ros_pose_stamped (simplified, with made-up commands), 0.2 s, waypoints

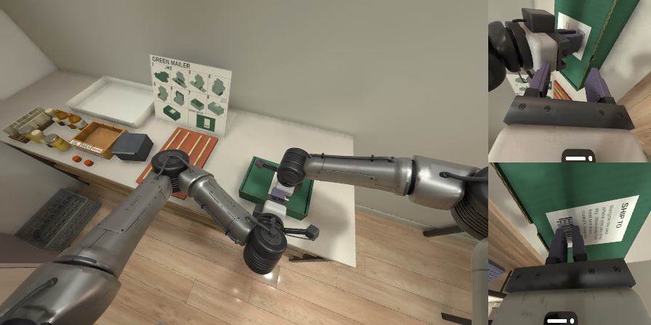R 485 -37 917, 2 0 -100, 100 -7 2, 12. L 403 -17 985, 79 -5 -61, -61 4 -79, 59. Base. Head 18 58. Camera 225 21 1466, 50 16 -85, 31 -95 0
right_pose: {position: {x: 0.4845, y: -0.0366, z: 0.9171}, orientation: {x: 0.730, y: 0.683, z: 0.007, w: 0.007}}
right_gripper: {position: 0.0120}
left_pose: {position: {x: 0.4033, y: -0.0174, z: 0.9853}, orientation: {x: -0.614, y: 0.654, z: -0.321, w: 0.303}}
left_gripper: {position: 0.0592}
base: {forward: 0.0000, left: 0.0000, turn_left: 0.000}
head: {pan: 0.315, tilt: 1.012}

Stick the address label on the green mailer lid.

right_pose: {position: {x: 0.4789, y: -0.0359, z: 0.9080}, orientation: {x: 0.728, y: 0.685, z: 0.008, w: 0.010}}
left_pose: {position: {x: 0.4074, y: -0.0171, z: 0.9854}, orientation: {x: -0.616, y: 0.652, z: -0.321, w: 0.304}}
left_gripper: {position: 0.0602}
base: {forward: 0.0000, left: -0.0001, turn_left: 0.000}
